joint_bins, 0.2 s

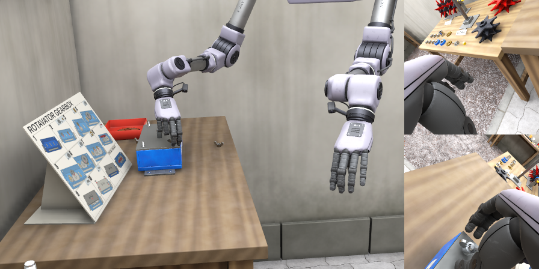R joints 8 22 85 50 -69 -52, 484 -340 922, 0 0 -100, 69 72 0, 41, tips 15 18 124, 23 74 125, 5 74 125, -11 40 65, -27 37 59. L joints 19 -3 70 -4 -53 1, 596 243 929, 0 0 -100, -100 0 0, 96, tips 15 12 123, 26 -105 124, 5 -106 125, -16 -106 122, -40 -102 103. Torso joints 648. Base. Camera 1641 519 1369, -80 -52 -29, -53 85 -5

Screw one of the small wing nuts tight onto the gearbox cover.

127 126 130 126 127 128 106 128 128 128 128 128 128 128 128 128 128 128 128 128 128 129 128 128 128 128 128 128 255 128 128 128 128 128 128 128 128 128 128 128 128 128 128 128 128 128 128 128
